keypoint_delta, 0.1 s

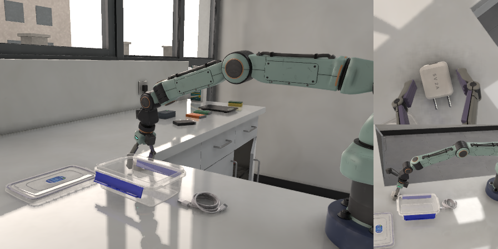R -128 305 881, -18 95 24, 79 0 61, 59. Camera 326, 1 21 98, 100 -3 0

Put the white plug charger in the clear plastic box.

R500501499531498526468499477
